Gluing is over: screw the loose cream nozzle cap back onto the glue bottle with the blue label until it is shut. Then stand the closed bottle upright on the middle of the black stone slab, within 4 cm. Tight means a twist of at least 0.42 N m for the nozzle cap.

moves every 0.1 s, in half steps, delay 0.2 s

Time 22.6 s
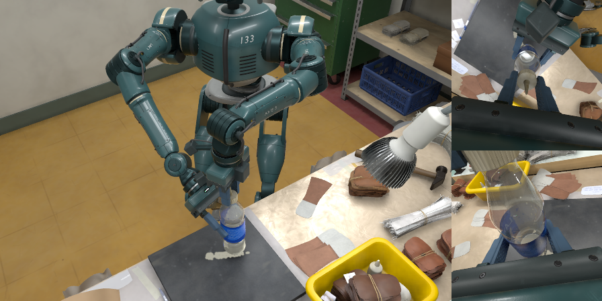C543 R497714405564549441432500427059e428645490 L497686406501600501561499580031e546639461

L500504500502608500500
L500504500502608500500e496502501
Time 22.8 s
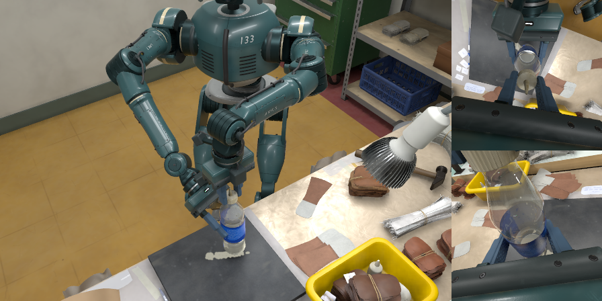C543 R497714405564549441432500427059e429645490 L497686406501600501587499549031e546639461

L500504502502608501500
L500504500500608502500
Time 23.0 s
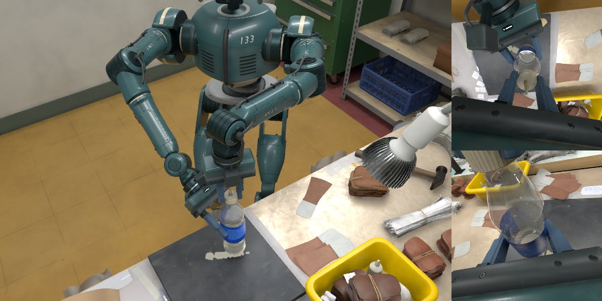C543 R497714405564549440432500427059e429645490 L497686406501600501599499510031e546641460

L500504500500608502500
L500504500500608500500
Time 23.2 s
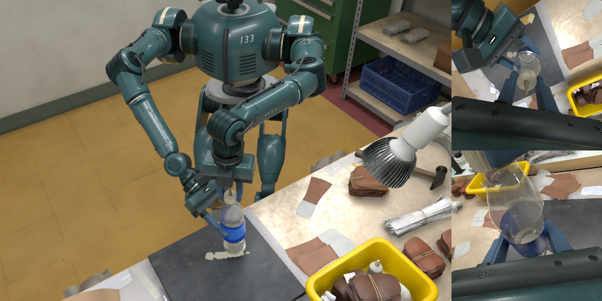C543 R497714405564549440432500427059e428645490 L497686406501600501595499470031e546640460

L500504500500608500500e498502500
L500504500502608501500
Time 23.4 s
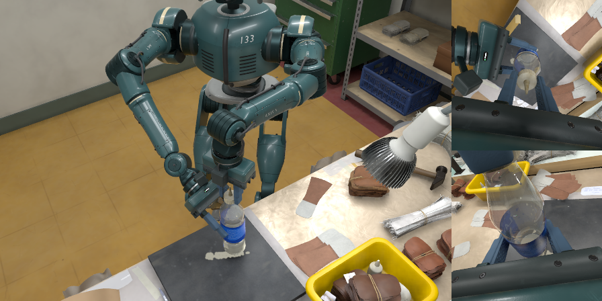C543 R497714405564549440432500427059e428646490 L497686406501600501576500435031e546641460

L500502500502608501500
L498502500500606502500
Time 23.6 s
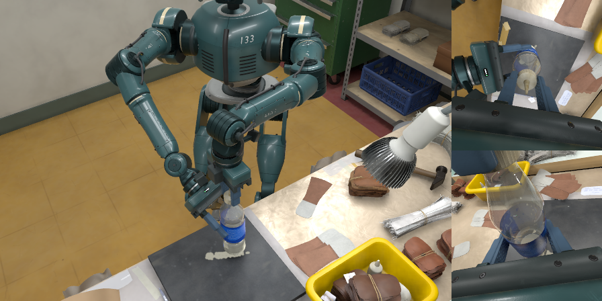C543 R497714405564549440432500427059e428646490 L497686406502600501544501410031e546642460

L498502500500608502500e502502500
L498502500500608502500
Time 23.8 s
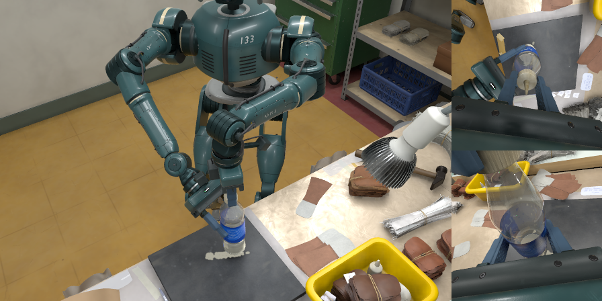C543 R497714405564549440432500427059e428645491 L497686406502600502505502400031e546642460

L500502500501608504500
L500502500503606503500e500502500
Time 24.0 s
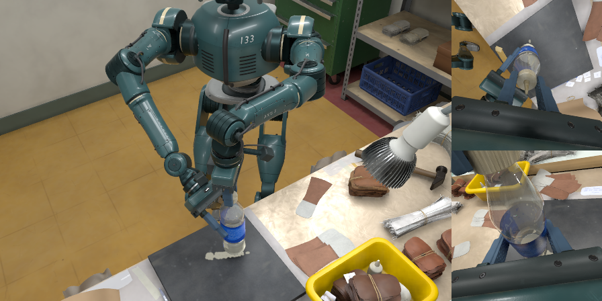C543 R497714405564549440432500427059e428646491 L497686406502600501464502407031e546642460

L500502500502606501500
L498502500500604502500
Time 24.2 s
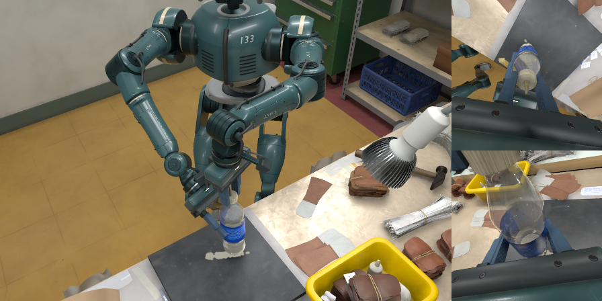C543 R497714405564549440432499427059e428646490 L497687406502600502430502429031e546643460

L498502500501596504500
L499502502503582503500
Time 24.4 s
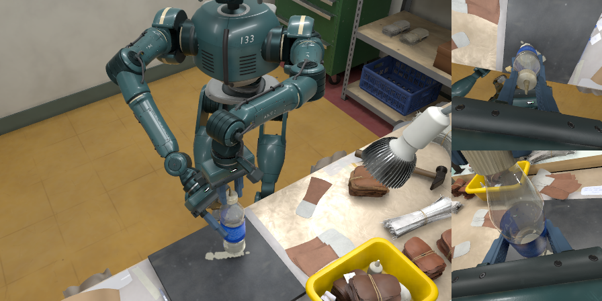C543 R497714405564549440432500427059e429645490 L497686406502600501408503462031e546643460

L499502502502566501500e500496502
L499502502500552502500
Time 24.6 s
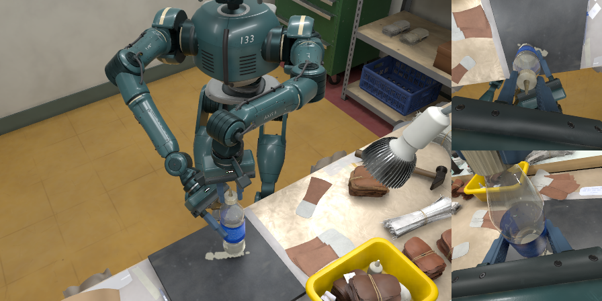C543 R497714404563549439431499428059e428646491 L497686406502600501400502493032e546644460

L500500502500532500500
hold
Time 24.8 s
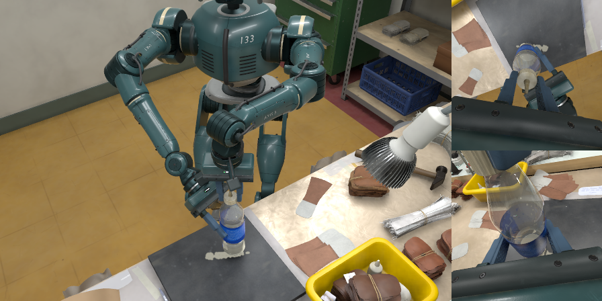C543 R497714404562549439430499428059e427647491 L497687406502600502401501514031e546643460

hold
L500502502500502500529
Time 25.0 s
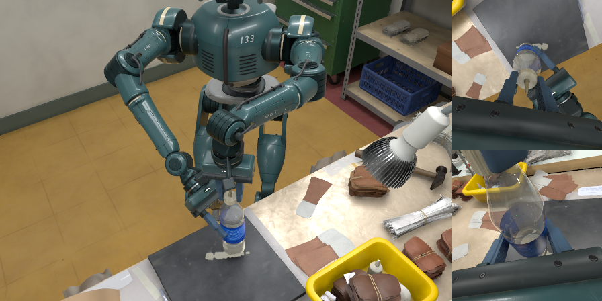C543 R497714404562549438430499429059e427647491 L497686406502600501402501521031e546643460

L500502502500498500500
hold
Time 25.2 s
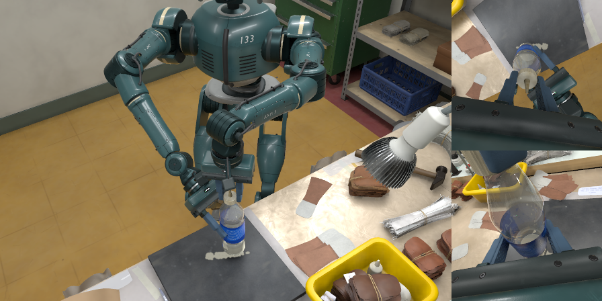C543 R497714404562549438430499429059e427647491 L497686406502600501402501521031e546643460

L500496500
L504478507
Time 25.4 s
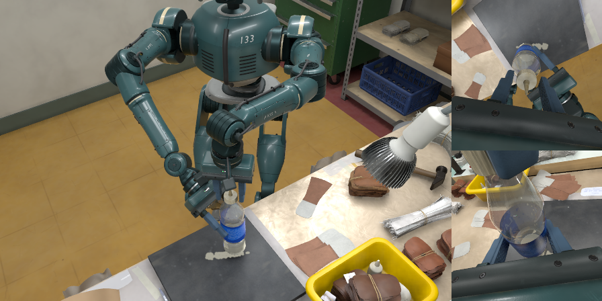C543 R497714405564548440432499427059e428646491 L497687406502600501402501519048e546643460

L509456519
L520448538
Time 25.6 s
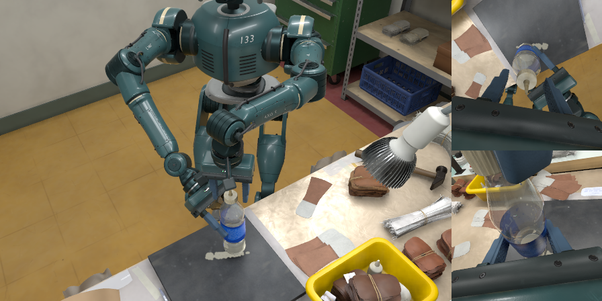C543 R497714405564548440432499427059e428646490 L497686407502600502402501520060e546643460

R500498498 L526454557
R494494485 L533464570
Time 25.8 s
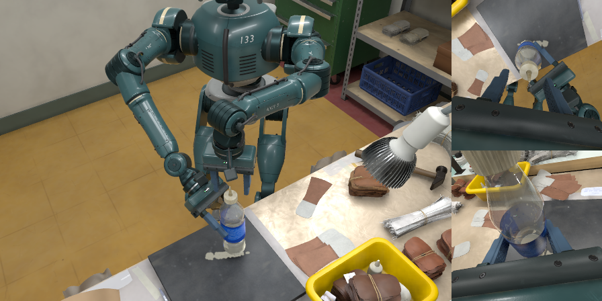C543 R497714405564548440432499427059e428646490 L498680409502600501402501520060e549641460

R486490468500498500500e532492494 L536476574e579482510
R480490451499498502500e541506490 L535486570e571486512
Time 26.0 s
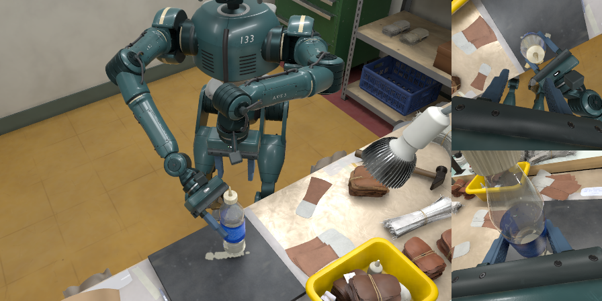C543 R497713404564548440432500427059e428645490 L501676416502600501402501520060e556638460

R475494440499498502500e536530489 L530494563e558494511
R476508444499496502500e527554485 L522498550
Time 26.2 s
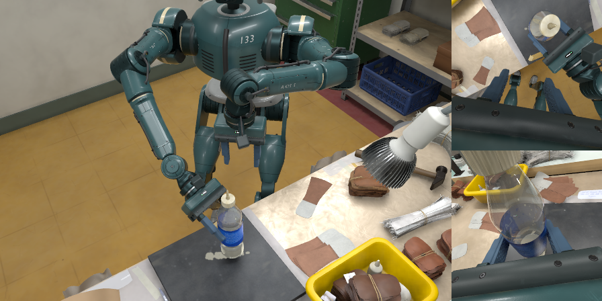C543 R495712400564549441433499426059e432644490 L505674424502600500402501520060e565636461

R481522457e520564487 L517498535
R488528474498500500500e511554493 L509498519
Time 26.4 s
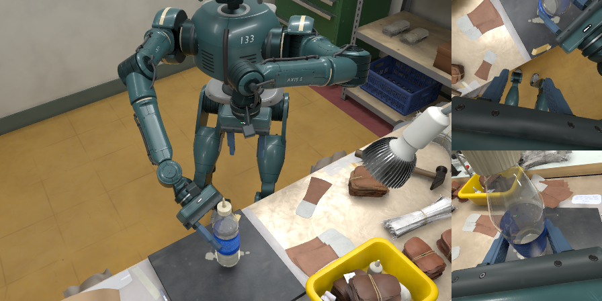C543 R492712393565549442434498425059e436647489 L508673431502600500402501520060e572636462

R493526489e503538497 Le504500501
R499520496e500526498
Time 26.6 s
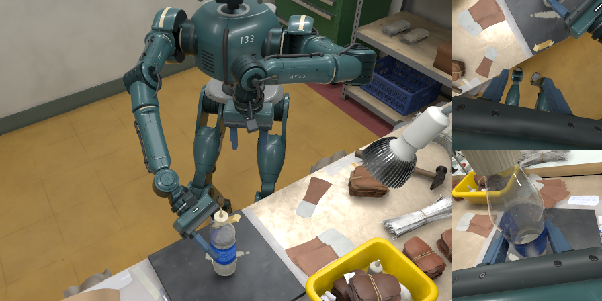C543 R491715389565550442435497424059e439654487 L510673434502600501402501520060e575635463

R500514498
R500512500
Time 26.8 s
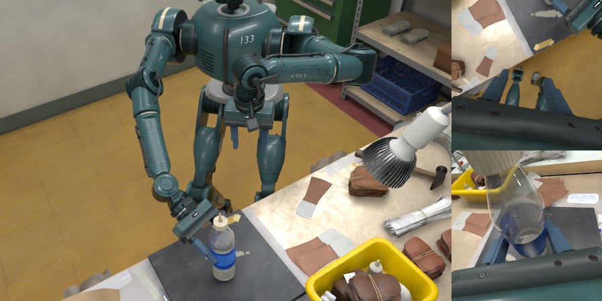C543 R490718388565549442435497424059e439659487 L510673434502600501402501520060e576635463

R498510500
R500512500
